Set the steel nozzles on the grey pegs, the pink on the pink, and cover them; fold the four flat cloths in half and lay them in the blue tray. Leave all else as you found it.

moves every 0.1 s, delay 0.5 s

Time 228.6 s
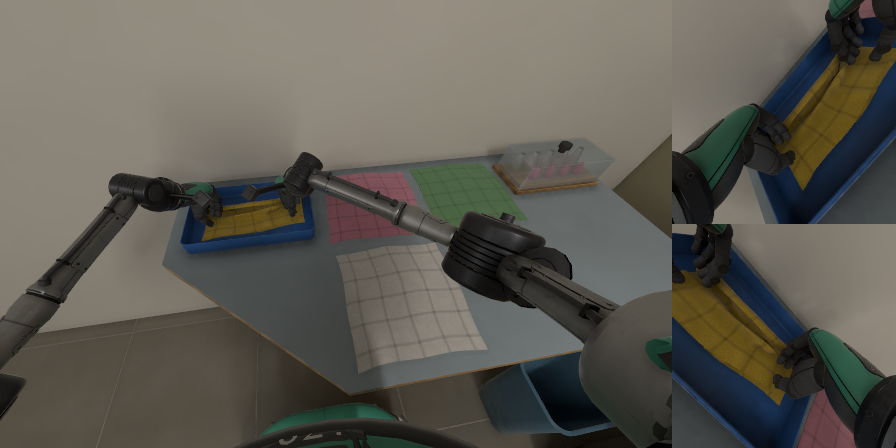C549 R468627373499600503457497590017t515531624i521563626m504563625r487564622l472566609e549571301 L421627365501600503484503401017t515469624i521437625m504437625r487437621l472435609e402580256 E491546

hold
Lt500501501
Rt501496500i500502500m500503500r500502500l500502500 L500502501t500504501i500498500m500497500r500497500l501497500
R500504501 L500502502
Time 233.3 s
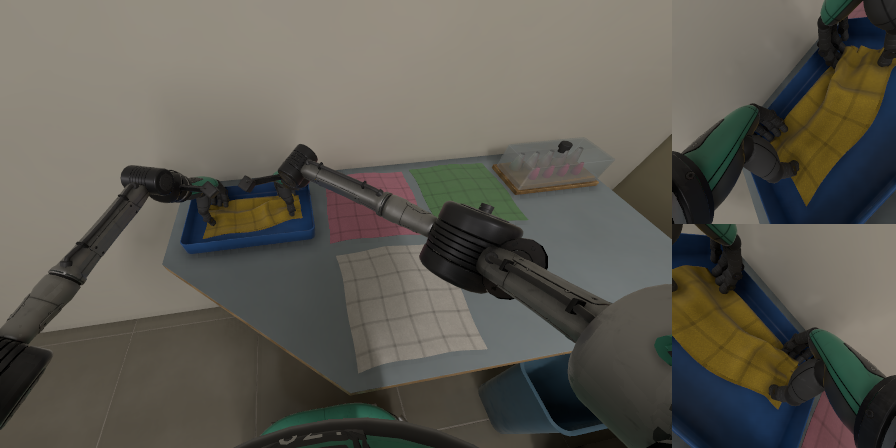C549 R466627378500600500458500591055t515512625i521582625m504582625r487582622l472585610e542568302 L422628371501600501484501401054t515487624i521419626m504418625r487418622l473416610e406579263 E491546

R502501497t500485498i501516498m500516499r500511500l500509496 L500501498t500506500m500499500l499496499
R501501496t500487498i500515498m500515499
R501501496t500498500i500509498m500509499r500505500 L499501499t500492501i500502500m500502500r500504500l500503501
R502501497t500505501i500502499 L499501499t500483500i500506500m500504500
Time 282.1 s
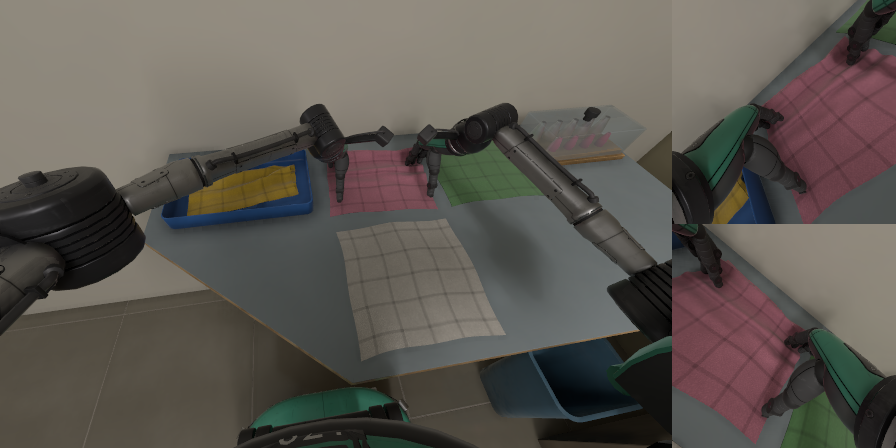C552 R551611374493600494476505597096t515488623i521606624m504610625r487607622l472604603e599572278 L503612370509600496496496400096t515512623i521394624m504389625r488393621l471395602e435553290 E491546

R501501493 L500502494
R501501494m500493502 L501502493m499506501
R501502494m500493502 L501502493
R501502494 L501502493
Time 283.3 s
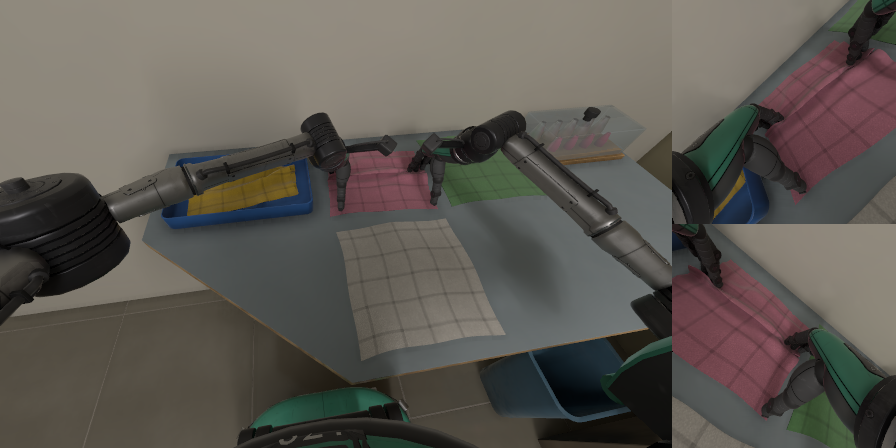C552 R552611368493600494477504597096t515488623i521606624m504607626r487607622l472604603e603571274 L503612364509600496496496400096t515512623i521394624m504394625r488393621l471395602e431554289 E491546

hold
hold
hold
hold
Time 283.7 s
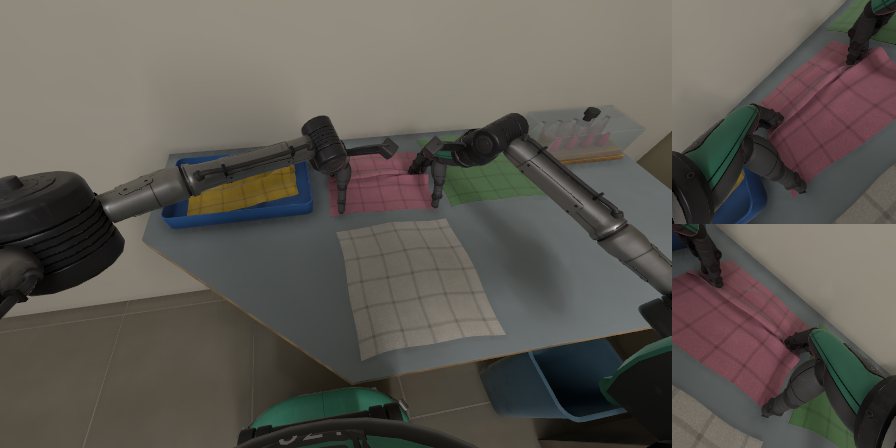C552 R552611366493600494477504597096t515488623i521606624m504606625r487607622l472604603e604571273 L503612362509600496496496400096t515512623i521394624m504394625r488393621l471395602e430553289 E491546

hold
Rm500495501
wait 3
R500499499 L500500499
R500497499 L500498499
L499497502
R500498501m499499500 L499498505m501502501
R500500502m500503499 L499500506m500498500
R500501502t500502501i500497501m500502499r500497500l500499501 L500501504t500497501i500502501m500499499r500503500l501502501
R500501502 L500501503t500495502r500507500l501505503
R499500502501499501500t500505502i500495501m500498500l500498501 L500501503t500498500r500502500l500501501
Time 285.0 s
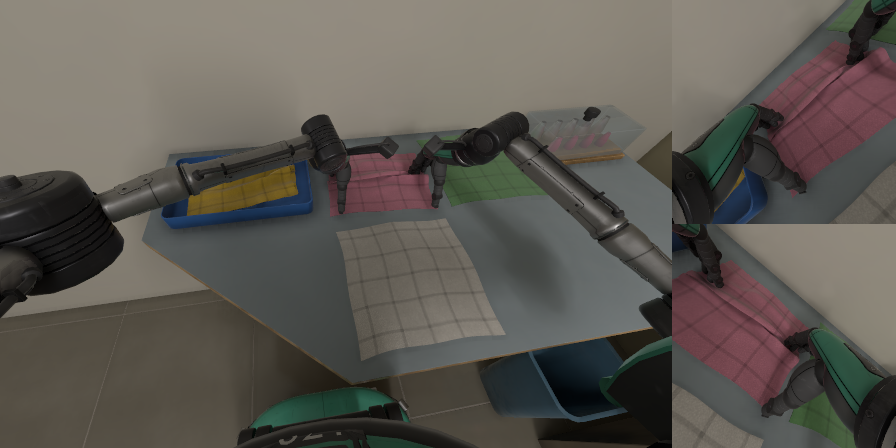C552 R552611366493600493476505597096t515488623i521606624m504602626r487607622l472604603e604571273 L503611362509599495496495400096t515512623i521394624m504398626r488393621l471395602e430553289 E491546

R499500503t500507502i500497501m500499500r500494500l500495502 L500501504501500500500t500498501i500503501m500501500r500504500l500502501
R499501503501500500500t500511502i500496501m500499500r500494500l500496502 L500501504t500494502i500506502m500503500r500507500l500505503
R499500504t500503500i500497500m500496500r500497500l500501500 L500501503501500500500t500496501i500503501m500502500r500502500l500502501
R499500503501500500500t500499500i500499500m500499500r500497500l500499501 L500500503t500495500i500502500m500505500r500503500l500503501
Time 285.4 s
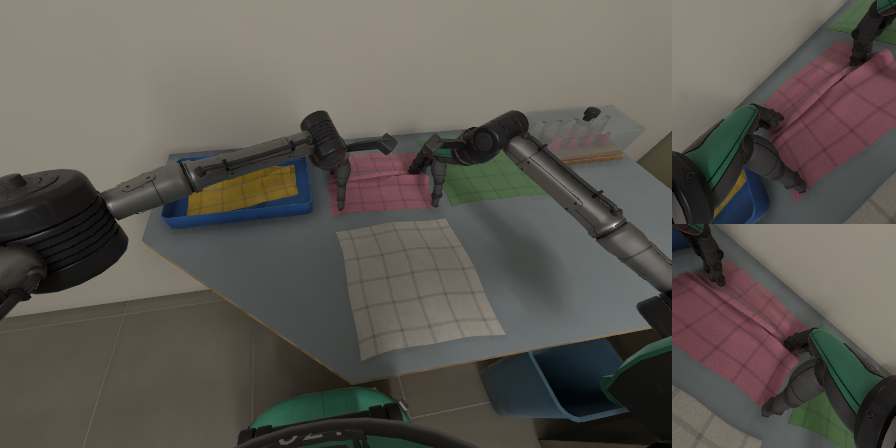C552 R552611366493600493477506597096t515489623i521604625m504603625r487604622l472603603e603571273 L503612364509599494496495400096t515510624i521396625m504398626r488397621l472398603e431553289 E491546

R499500503t500504501i500496500m500497500r500496500l500496502 L500500503501500500500r500502500
R499501503t500502499i500497500m500496500r500496500l500499501 L500500503t500498499i500503499m500505500r500505500l500501500
R499500503501500500500t500500499m500495500r500496500l501497501 L500500503501500500500t500496500m500504500r500504500l500502501
R499500503t500500498i500498499m500495500r500495500l501496502 L500500503t500495500i500505500m500505500r500505500l500504502
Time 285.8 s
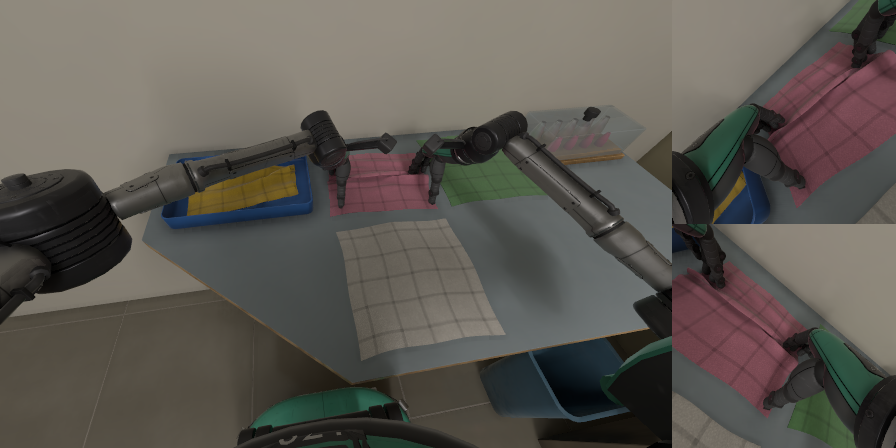C552 R551611368493600494476504597086t515499626i521598626m504601625r487599622l472599605e603571274 L503612366509600496496496400089t515505625i521401626m504401625r488403621l472403606e432553289 E491546

R499500503t500502499i500497499m500495500r500495500l500495502 L500500504501500500500t500495500i500505500m500504500r500504500
R499500503501500501500t500504500i500496500m500495500r500495500l500496501 L500500503t500496500i500505500m500505500r500505500l500506502
R500500503t500506500i500494500m500495500r500496500l500496501 L500500503501500500500t500496500i500504500m500504500r500504500
R500500503501500500500t500506500i500494500m500495500r500495500l500495501 L500500503t500496500i500504500m500505500r500505500l500505501
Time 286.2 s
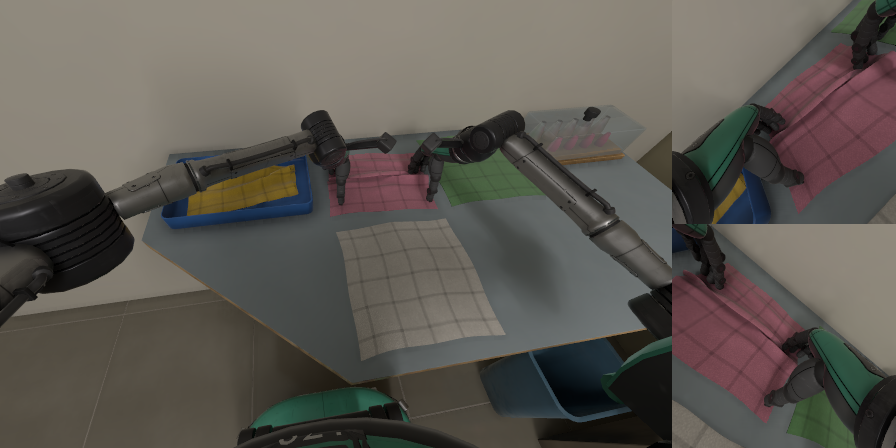C552 R551611369493600494476504597081t515500625i521595626m504597625r487595622l472597606e602571274 L503612367509600496496497400082t515502624i521403626m504406625r488406621l472404606e432553289 E491546

R499500503i500495500m500495500r500496500 L500500503501500500500t500496500i500504500m500504500r500504500
R499500503501500500500t500505500i500495500m500495500r500495500l500495500 L500500503t500496500i500504500m500505500r500505500l500505500
R499500503t500505500i500495500m500495500r500496500 L500500503501500500500t500496500i500504500m500504500r500504500
R499500503501500500500t500505500i500495500m500495500r500495500l500497500 L501500504t500496500i500504500m500505500r500505500l500504500
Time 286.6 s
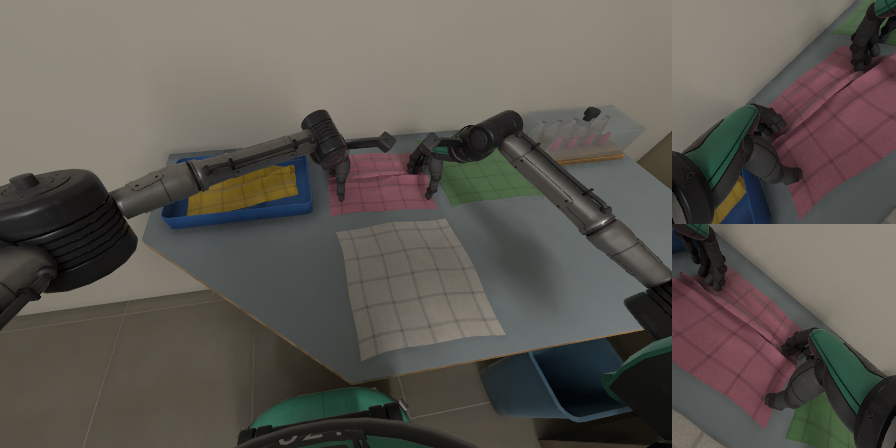C552 R551611370492600496476502597072t515503624i521590625m504590625r487588622l473589609e601572275 L503612368509600498496498400069t515495624i521410626m504412625r488412621l472411609e433553289 E491546

R499500503501500500500t500505500i500495500m500495500r500496500l500497500 L501500503501500500500t500496500i500505500m500505500r500504500l500503500
R499500503t500505500i500495500m500495500r500495500l500496500 L500500503t500496500i500505500m500505500r500505500l500504500
R499500503501500500500t500504500i500495500m500495500r500496500l500496500 L499500503501500500500t500496500i500505500m500504500r500504500l500504500
R499500503t500504500i500495500m500495500r500495500l500496500 L500500503t500496500i500505500m500505500r500505500l500504500
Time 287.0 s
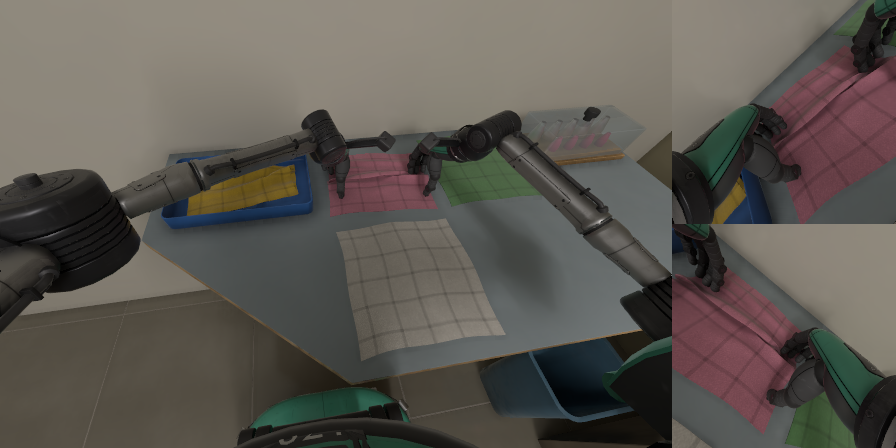C552 R550611372492600497476501597059t515509624i521583625m504584625r487582622l473583609e601572275 L503612370509600499496499400059t515490624i521415626m504418625r488418621l472417609e434553290 E491546

R499500503t500504500i500495500m500495500r500496500l500496500 L500500503t500496500i500505500r500504500l500504500
R499500504t500504500i500495500m500495500r500495500l500496500 L500500503t500496500i500505500m499505500r500505500l500504500
R499500504t500504500i500495500m500495500r500496500l500496500 L500500504t500496500i500506500m499504500r499504500l500505500
R499500503t499504500i500497500m500496500l500496500 L500500504t500495500i500506500m500503500
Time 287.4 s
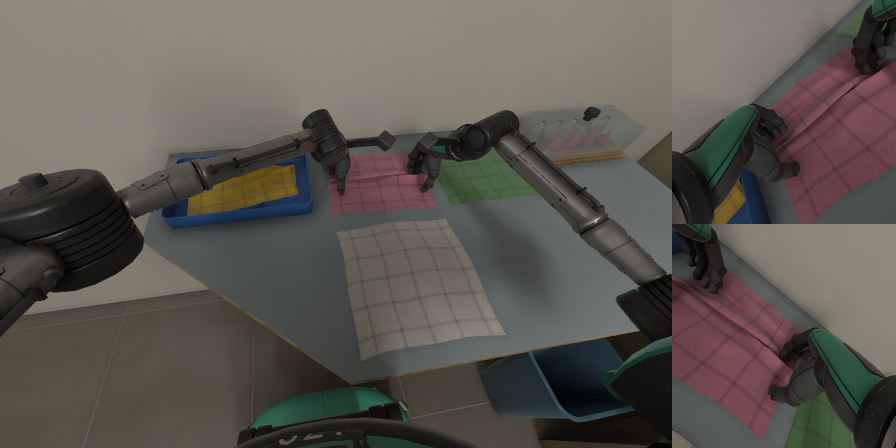C552 R550612373492600498476500597048t515515624i521577625m504578625r487577622l473579609e600572276 L503612371508600500496500400049t515486624i521420626m504423625r488423621l472421609e435553290 E491546

Rt499504500l500498500 Lt500495500i500504500r500501500
Rt500501500r500498500l500498500 Lt500498500r500503500l500503500
Rt501506499i500496499m500498499r500493500l500494500 Lt500492499i500505499m500503500r500507500l500507500
Rt501512498i500492499m500496499l500493500 Lt501486497i500508498m500505499r500507500
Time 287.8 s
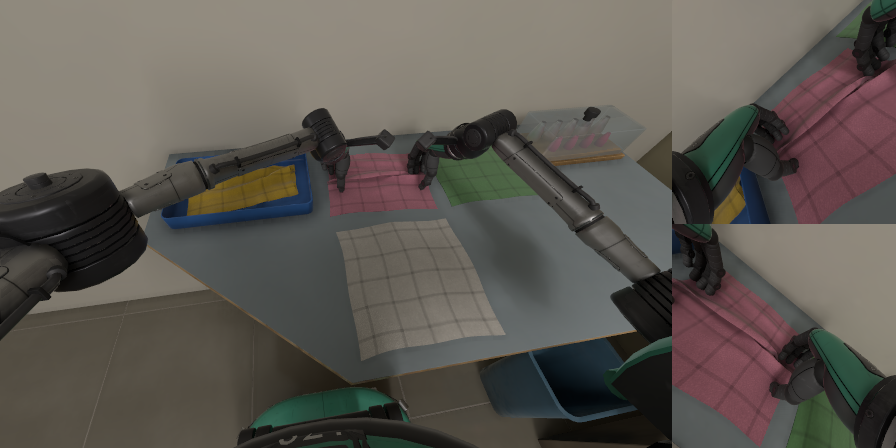C552 R550612375492600498476500597036t516520624i521570625m504571625r487571622l473574609e599573277 L503612373509600500496500400037t515481624i521427626m504430625r488429621l472427609e436553290 E491546

Rt501516496i500491498m500494499 Lm500505499r500505500l501505500
Ri500493498r500497500l500497500 Lt500495499r500504500l501503500
Rt500503500i500497500m500497500r500496500l500497500 Lt499502500i500501500m500502500r500503500l500503500
Rt500497502i500500501l500497500 Lt499504501i500499501r500503500l500503500
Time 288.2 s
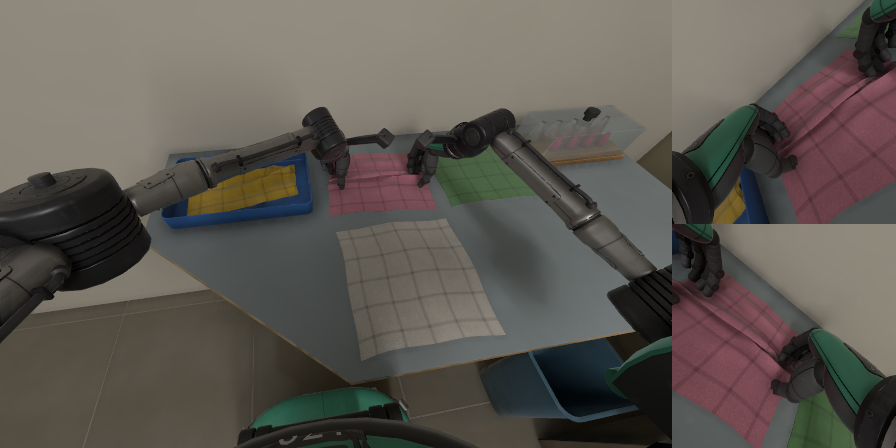C552 R549612375492600498476500597030t515524624i521568625m504569625r487567622l472570609e598573277 L503612373509600500496500400028t516476624i521432625m504432625r487433622l472432609e437553290 E491546

Rt499495502i500501501r500497500l500497500 Lt499504501
Rm500498500r500497500l500496500
Rt500497501 Lt500502501m500500501r500501500l500501500
Ri500500501r500498500 Lt500502501
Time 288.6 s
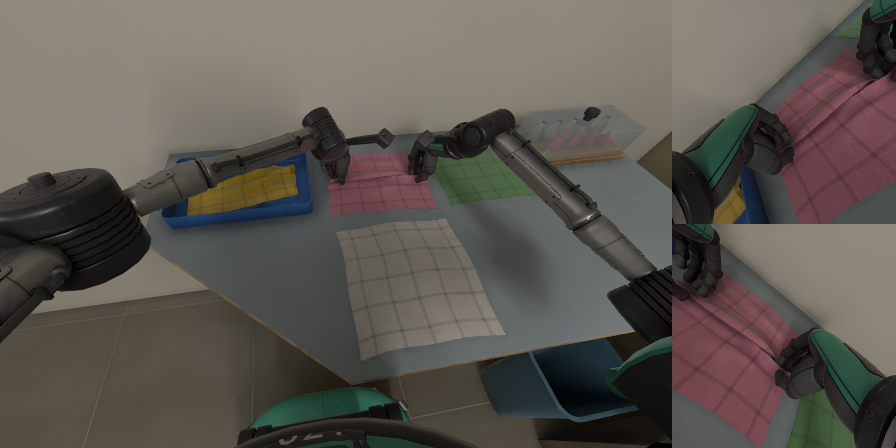C552 R549612375492600498476500597008t516538621i521559623m504563624r487561622l472563609e598573277 L503613373509600500496500400012t516465622i521439624m504437624r487440622l473438609e437553290 E491546

Rt500498501 Lr500501500l500501500
R500500501t500498501i500502501m500502501r500503500l500503500 L500497500m500501500r500501500l500501500
R500500502i500503500r500506500l500506500 L500495500
R500500502t500499500i500504500m500503500r500507500l500507500 L500496502501500500500t500502500i500497501m500497500r500496500l500496500
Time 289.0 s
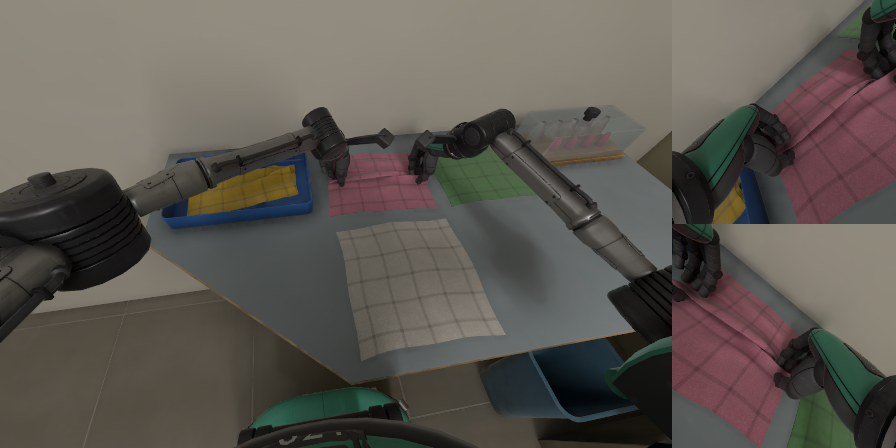C552 R549612375492600498476500597012t515533623i521560624m504561624r487557622l472559609e598573277 L503613373509600500496500400017t515469623i521438625m504438625r487442622l473440609e437553290 E491546

R500499502t500501500i500501500m500500501r500503500l500503500 L500498503i500496501m500495500r500492500l500492500
R499500502 L500499504502500500500t500508500i500490500m500489500r500484500l499486500
R499500502t500507499i500497500m500499500r500495500l500495500 L501499504t500502500i500497500m500496500r500493500l500492500
Rt501514496i500493498m500497498r500494500l500495500 L500500503t500506500i500493500m500493500r500492500l500491500
R500500502t501517494i500491497m500496498l501495500 L500500503501500500500t500503500i500497500m500498500r500497500l501496500
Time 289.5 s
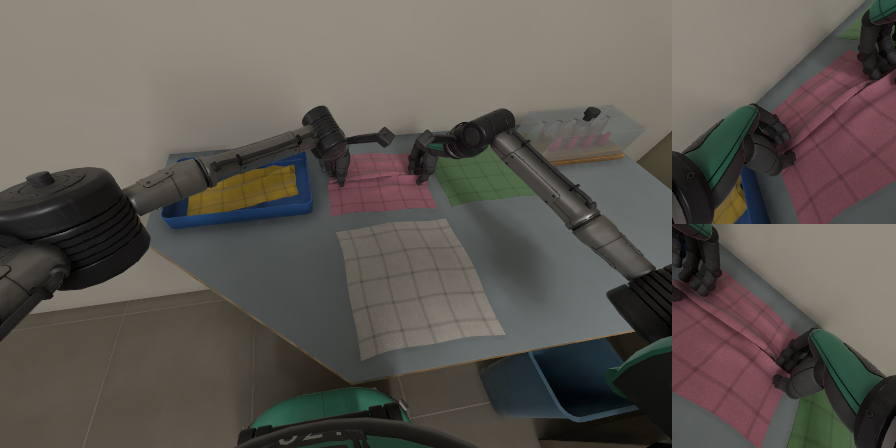C552 R550612376492600498476500597017t515530624i521562625m504562625r487561622l472563609e598573278 L503611373509600500496500400018t515471624i521438625m504439625r487443622l472441609e437552290 E491546

L500500503t500508500i500492500m500492500r500492500l500492500
R499499502t501507498 L500500504502500500500t500503500i500498500m500498500r500498500l500498500
R499499502 L500499504t500507500i500494500m500494500r500494500l500494500
Rt501507498m500498500r500499500 L500499503t500503500i500497500m500498500r500497500l500498500
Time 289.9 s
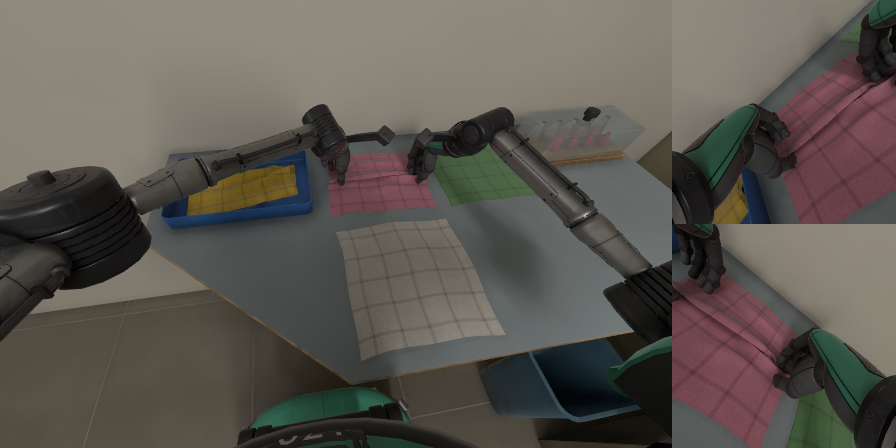C552 R549612376492600498476500597014t515532624i521562625m504561625r487562622l472563609e597573278 L503611375508600502496502400031t515476624i521430625m504430625r487430622l472429610e437552290 E491546

Ri499494498l500499500 L500499503501500499500t500508500i500492500m500492500r500492500l501494500
R500500500t501507497m500497499r500498500 L500500503t500502500i500498500m500497500r500498500l500498499
Rl500499500 L500500504t500507500i500494500m500493500r500494500l500493499
Ri500493498m500497499 L501500504t500503500i500498500m500498500r500498500l500497500
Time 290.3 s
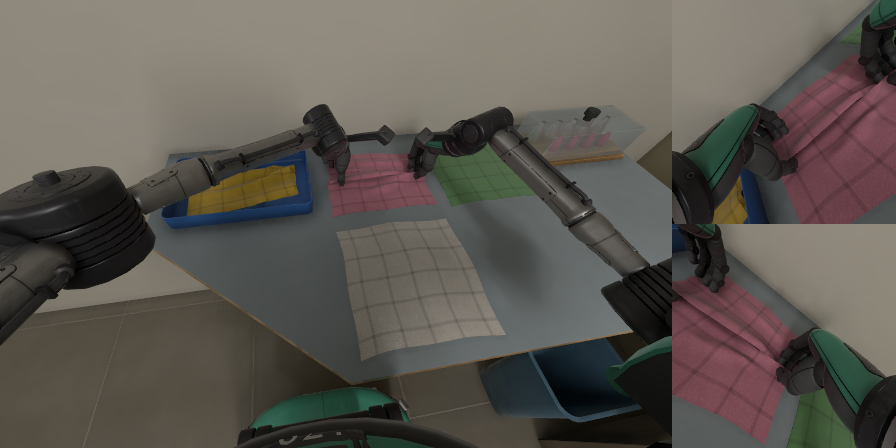C552 R549612377492600498476500597000t516543621i521558624m504559624r487557622l473559609e597573279 L503611376508600503496504400043t515482624i521424625m504424625r487424622l472422610e438552290 E491546

L501499504t500508500i500493500m500493500r500492500l501496500
L500499503t500502500i500498500m500498500r500497500l500498500
Rt501508497l500499500 L499500503t500507500i500493500m500493500r500493500l500496499
Rm500497499 L500502503t500503500i500497500m500497500r500498500l500497499
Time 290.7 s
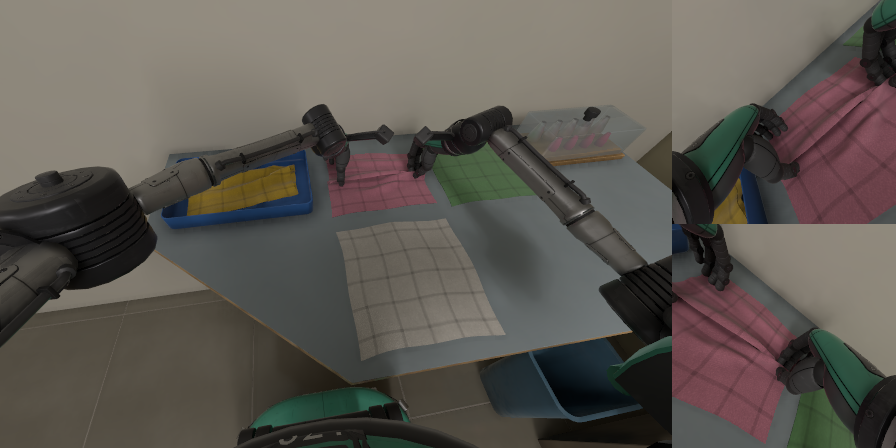C552 R549612378492600498476500597000t516543621i521558624m504559625r487556622l473558609e597573279 L503611378509599505496505400055t515488624i521418625m504418625r487418622l473416610e438553290 E491546

L500502504t500508500i500492500m500492500r500493500l500493497
L500502503t500509500i500491500m500491500r500491500l500492496
Rt501509497i499493498 L500502502
Ll500498499
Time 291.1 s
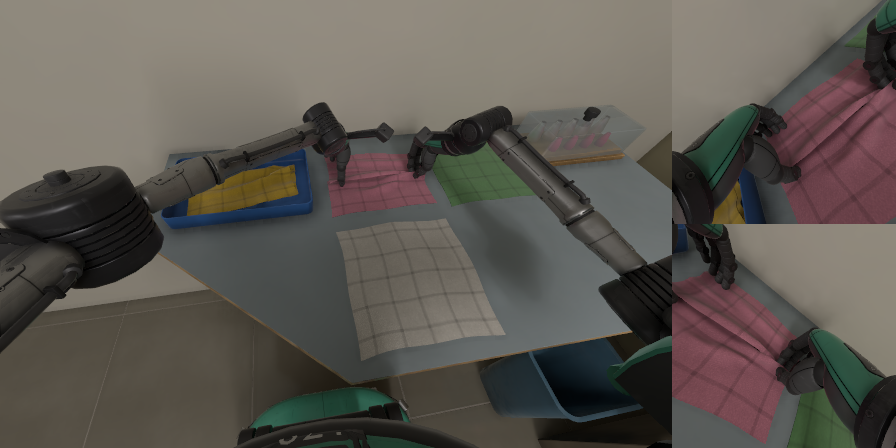C552 R549612378492600498476500597000t516543621i521558624m504558624r487555622l473557609e596573279 L503611379509599505496505400067t515494624i521413626m504412625r487411622l473410609e440552290 E491546

Rr500499500 L500501500l500501501
Ri500492498m500497499l500499500 L500502500l500501501
L500502501t500501500l500499500
Rt501510496i500492497m500496499r500499500 L500502502
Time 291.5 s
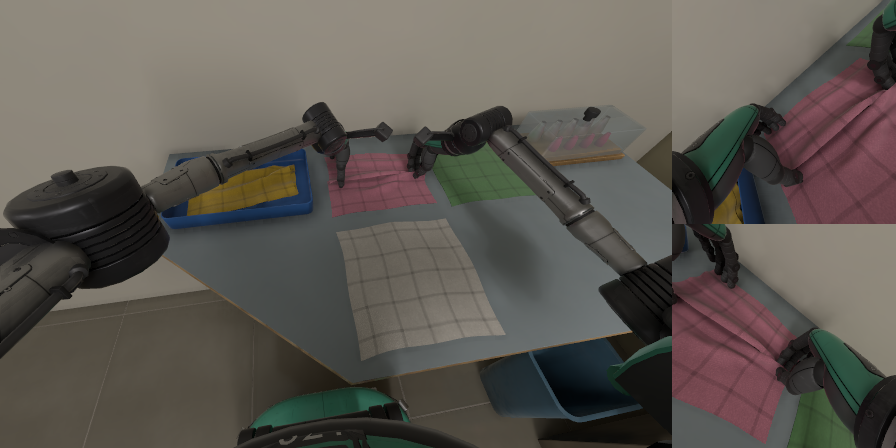C552 R549612378492600498476500597000t516543621i521558625m504558624r487555622l473556609e597573279 L503612381509599505496505400087t514504624i521402626m504402625r487402622l472403606e442553290 E491546

L499502503t501501500
L499501504
L499501504
L500501504t500498501
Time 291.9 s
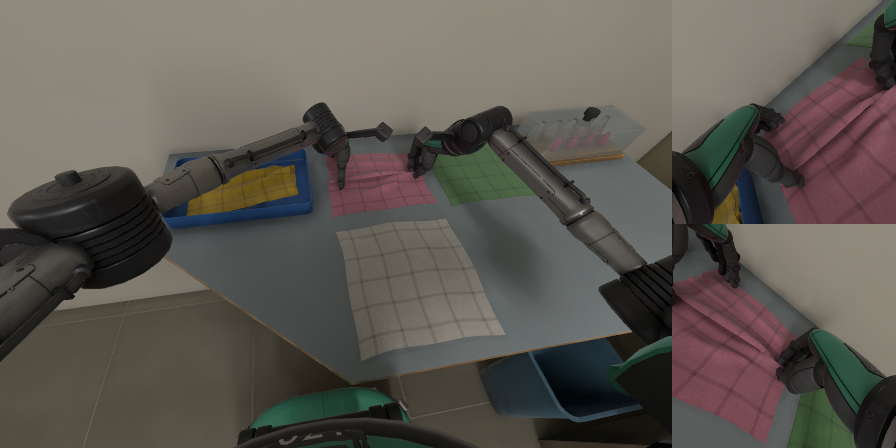C552 R549612378492600498476500597000t516543622i521558625m504558625r487554622l473556609e597573279 L504612381509599505496505400090t515505624i521400626m504401625r487400622l472402606e443553291 E491546

L499501504t500496501
L499501504t499495501
L499501504t499494501
L499500505t499494501
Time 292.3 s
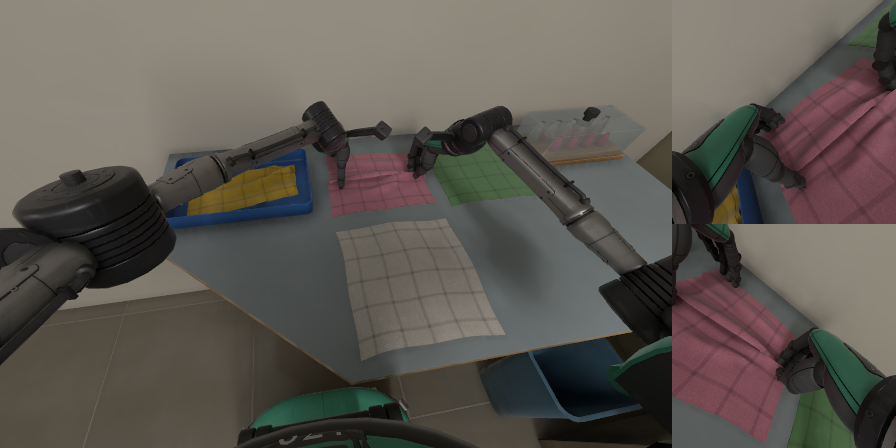C552 R549612378492600498476500597000t516543622i521558625m504557625r487553622l473555609e597573279 L503612382509599504496505400093t516508624i521400626m504401625r487400622l472401605e444552291 E491546

L499500505
L499500504t499494501
L500501502
Lt499494501
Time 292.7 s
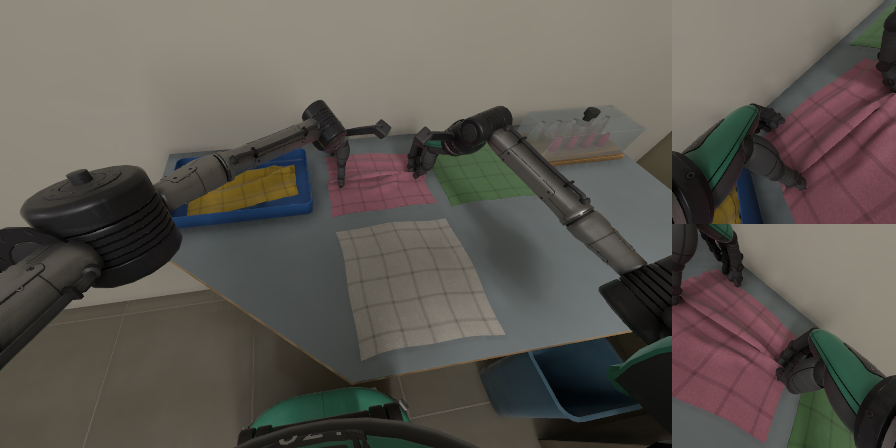C552 R549612378492600498476500597000t516543622i521558625m504557625r487553622l473555609e597573279 L503613384509599504496505400093t516509624i521400626m504401625r487400622l472401605e445552291 E491546

hold
hold
Lt499495501
hold
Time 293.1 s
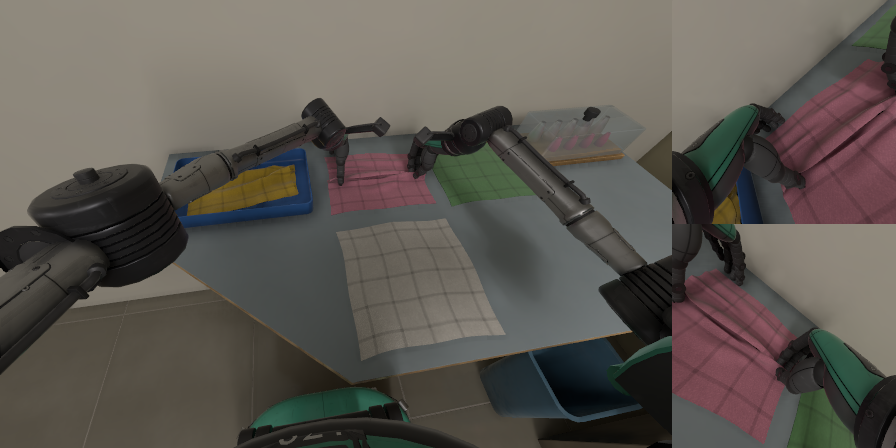C552 R549612378492600498476500597000t516543622i521558625m504557625r487553622l473555609e597573279 L503613385509599504496505400091t515507624i521400626m504401625r487400622l472401605e447552291 E491546

R500500501
R499500501
R499500501
Lt498494501
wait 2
R500500499t501509497 L500496500t499499501i500496500m500496500r500496500l500496498
R500500498t500501499i500498499m501502499r500506500l499505500 L500490499t499503500i500494499m500493500r500493500l500494497
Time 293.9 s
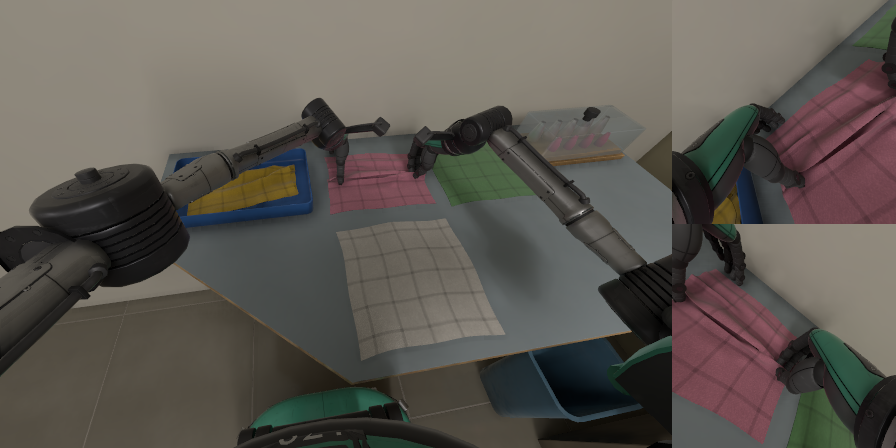C552 R549612378492600498476500597000t516543622i521558625m504557625r487553622l473555609e596573280 L503613385509599504496505400091t515506624i521400626m504401625r487400622l472401605e447552291 E491546

R501500497t500488502i500507500m500509500r500512500l500509500 L500486498t499505499e492492503
R501500496t499481502i500512500m500512500r500516500l500512500 L500486496500500500500t501506499
R500499496t499482502i500512501m500510501r500512500l500509500 L500489493
R500499497m500507501l500509500 L500492489498500500500t501503499
R500500497 L501496486497500500500
R501500497t500499500m500501500 L501499484496500500500
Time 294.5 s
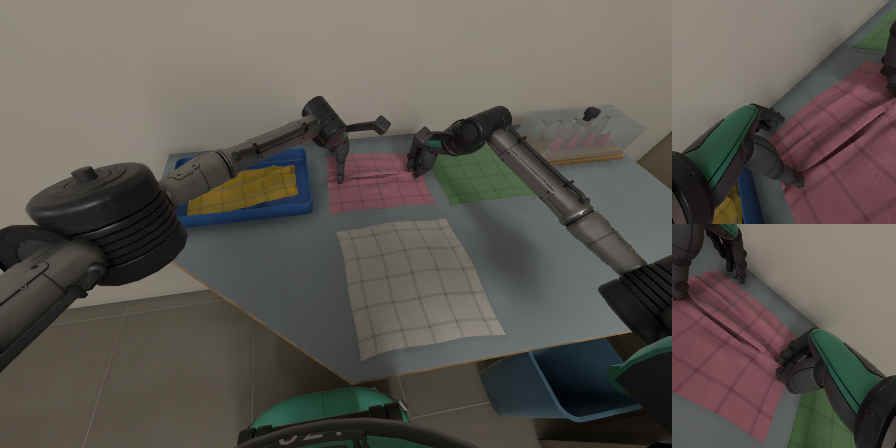C552 R549612377492600498476500597001t516542622i521558625m504559624r487556622l472558609e597573279 L503610385509599505496505400096t514507625i521395625m504395625r487394622l472397603e445550291 E491546

R501500497 L501501483496500501500
R500500497m500499500 L500501482496500501500
R500500496 L500502482496500500500
Rm500498500 L500502483496500500500
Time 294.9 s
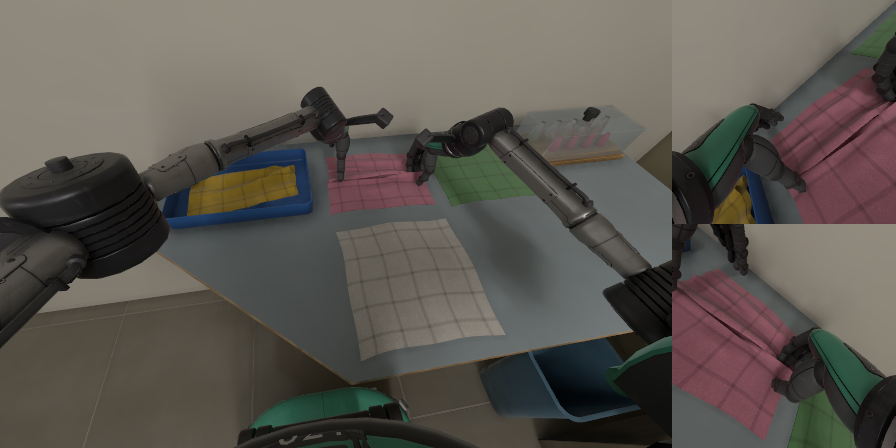C552 R549612376492600498476500597031t515524624i521570625m504570625r487570622l472570610e597573278 L503606383509599504496505400096t515511623i521394624m504394625r487393622l473396603e442549292 E491546

R501500498 L500504486496500500500
L501506490
L501510495
L500510498
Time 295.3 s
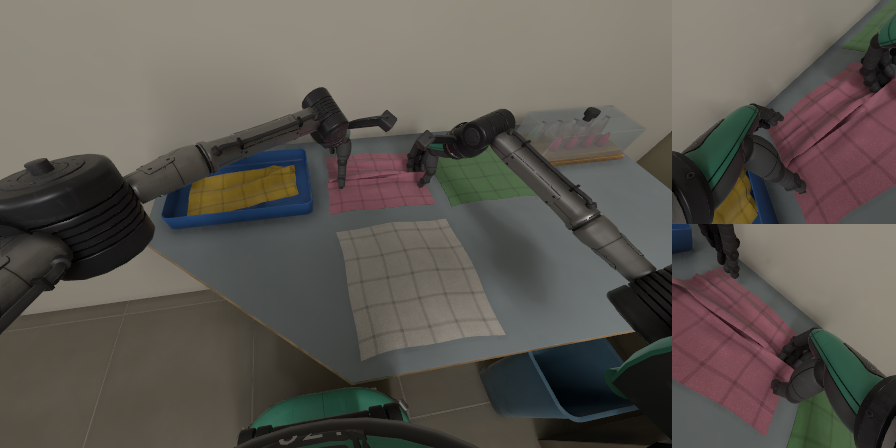C552 R549612375492600498476500597033t515523624i521570626m504572625r487571622l472573610e598573277 L503606376508600499496500400096t515512623i521394624m504394625r487393622l473396603e438550291 E491546

L500509500
L500506500
L500504500
L500503500
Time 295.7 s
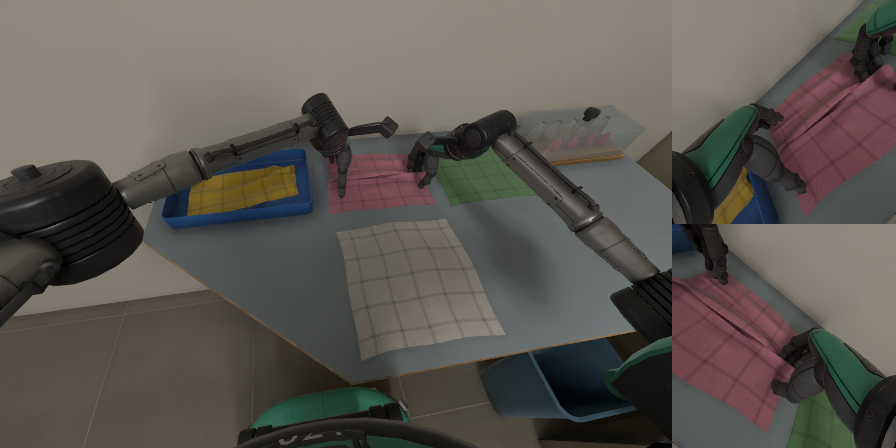C552 R550612374492600498476500597032t515523624i521570626m504570625r487571622l472573610e599573277 L504608370509599495496495400096t515512623i521394624m504394625r487393622l473396603e435552290 E491546

Le500497501
hold
L499502502
L499502505
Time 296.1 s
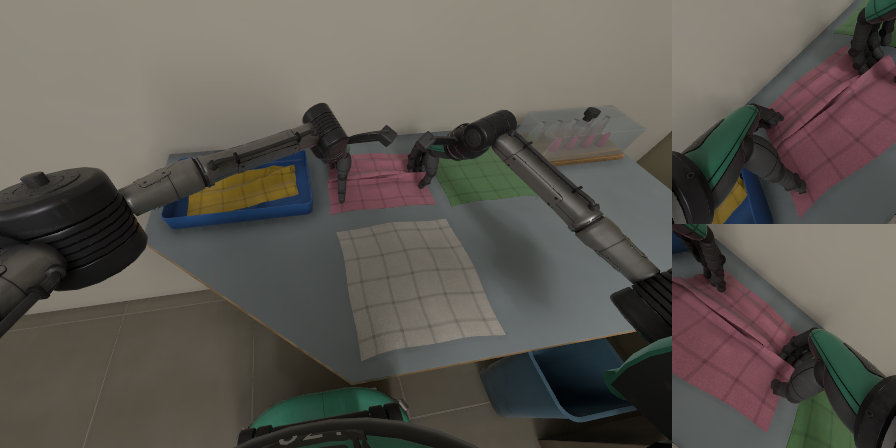C552 R550612374492600498476500597032t515523624i521570626m504570625r487571622l472573610e599573277 L504612369509599495497495400096t515512623i521394624m504394625r487393622l473396603e436553290 E491546

L499502506
L499502507
Rm500501500 L499503507m500495500
L498503507m500494500
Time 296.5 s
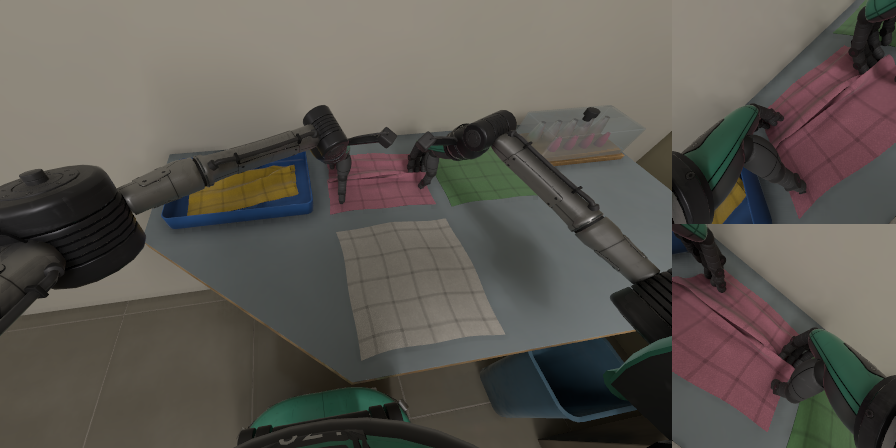C552 R550612374492600498476500597032t515523624i521570626m504570625r487571622l472573610e599573277 L504612370509600496497496400096t515512623i521394624m504394625r487393622l473396603e436552290 E491546

L498503507m500492499
L498503508m499490499
L498503508m499490499
L498502507m499490499
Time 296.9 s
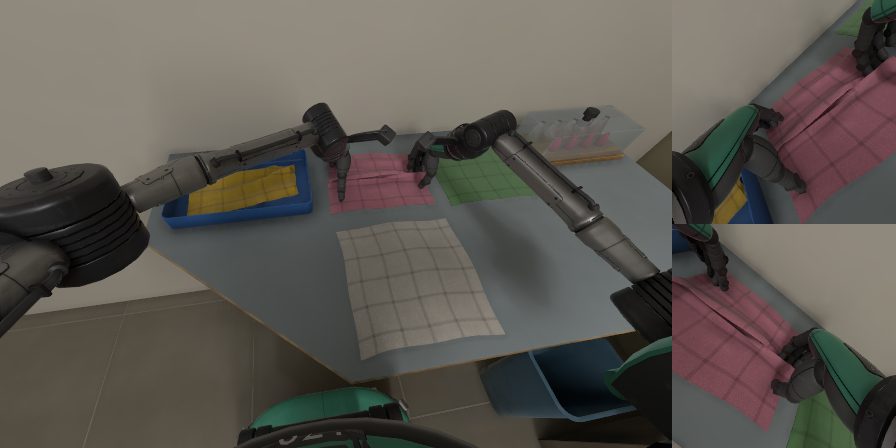C552 R550612374492600498476500597032t515523624i521570626m504570625r487571622l472573610e599573277 L503612372509600495496496400096t515512623i521394624m504398626r487393622l473396603e438552291 E491546

L498502507
L498502507
L498502507
L498502507m499495499
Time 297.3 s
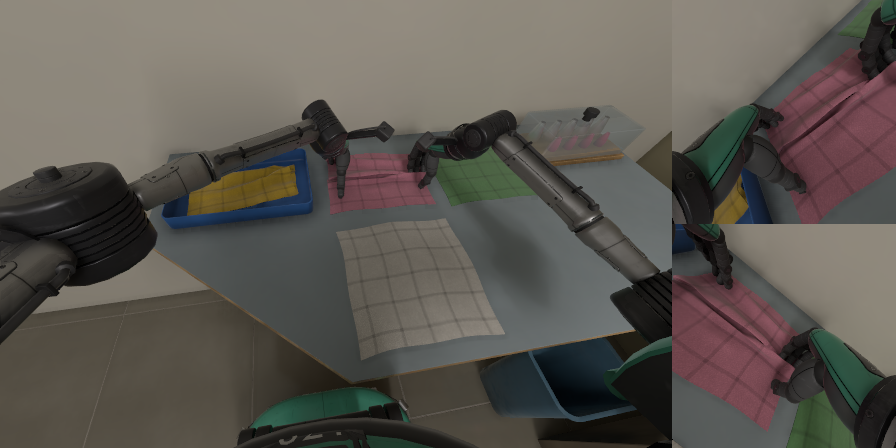C552 R550612374492600498476500597032t515523624i521570626m504571625r487571622l472573610e599573277 L503612374509600495496496400096t515512623i521394624m505397626r487393622l473396603e439552291 E491546

L498502507m499496499
L498502507
L498502507m498497499
L498502507m498497499
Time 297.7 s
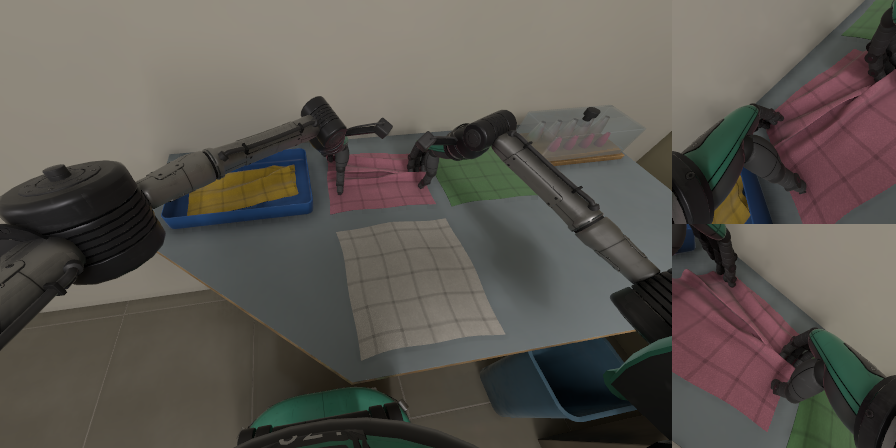C552 R550612374492600498476500597032t515523624i521570626m504571625r487571622l472573610e599573277 L503612377509600495496496400096t515512623i521394624m505392625r487393622l473396603e442551291 E491546

L498502507m498497500
L498502507m499497500
L498502505m499497500
hold
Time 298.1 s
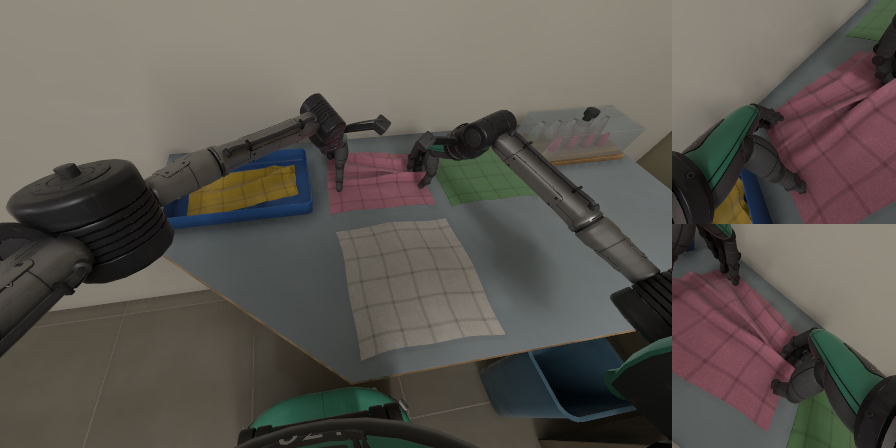C552 R550612374492600498476500597032t515523624i521570626m504571625r487571622l472573610e599573277 L502612380509600495496496400096t515512623i521394624m504392625r487393622l473396603e445551291 E491546

hold
hold
hold
hold
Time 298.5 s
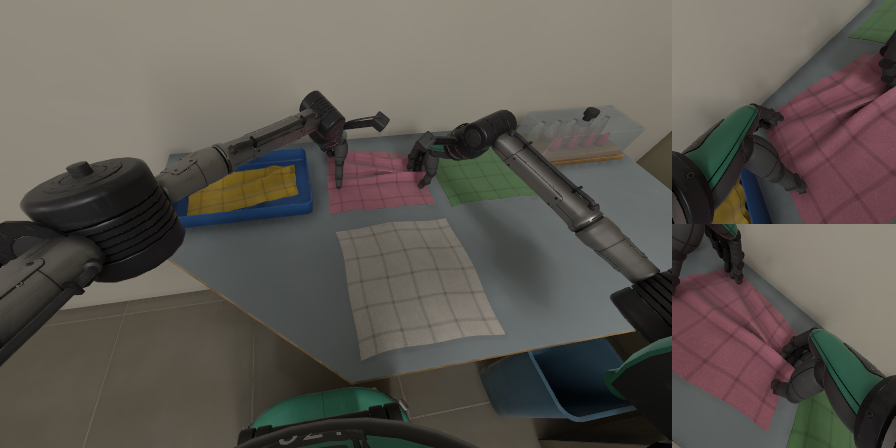C552 R550612374492600498476500597033t515523624i521571626m504571625r487571622l472573610e599573277 L502612382509600495496496400096t515512623i521394624m504394625r487393622l473396603e447550291 E491546

hold
Lm499495499
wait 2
Lm498495500
Rt500502500i500498500m500498500r500498500l500498500
Rt501504500i500497500m500499500r500494500l500494500 L499499501
R500501499t500501500m500498500r500498500l500498500 L499496500
Rt500501500m500499500r500496500l500496500 L499494494
R500500498t500506499i500496499m500498500r500496500l500496500 L501494487m501501500
Rt500504500i500496500m500495500r500498500l500498500 L501496480m502504500
Rt500501500i500498500m500499500r500497500l501497500 L502498477
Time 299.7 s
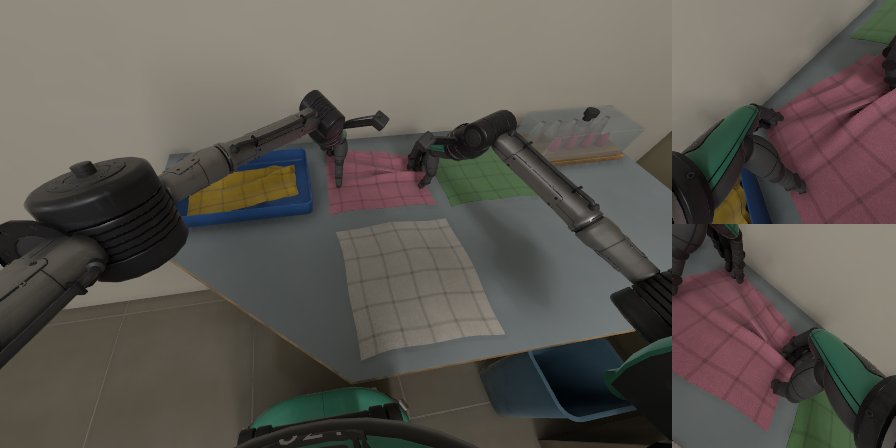C552 R550612374492600498476500597029t515525624i521569626m504569625r487568622l472570610e599573277 L502612382508600495496496400096t515512623i521394624m503392626r487393622l473396603e447550291 E491546

R500500500t500505499i500496499m500498499r500497500l501497500 L502502479e481501498
R500500501t500502501i500496500m500495500 L502505484m500501500
Rt500502500i500496500m500496500 L501506491
R499500501t500502501i500497501m500496501r500497500l500497500 L500505496
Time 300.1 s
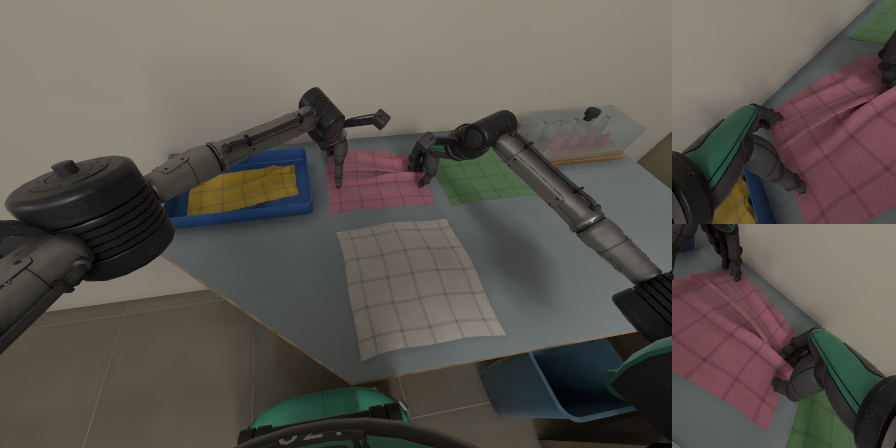C552 R550612374492600498476500597024t515528624i521566625m504569625r487564622l472566610e599573276 L502610379509600495497495400096t515513623i521394624m503390625r487393622l473396603e444550291 E491546

R499500501t500504500i500495500m500495500r500495500l500494500 L500504499
R499500502i500494500m500495500r500495500 L500503500
R500500502t500505500i500494500m500494500r500494500l500494500
R500500503t500504500i500494500m500495500r500495500l500494500
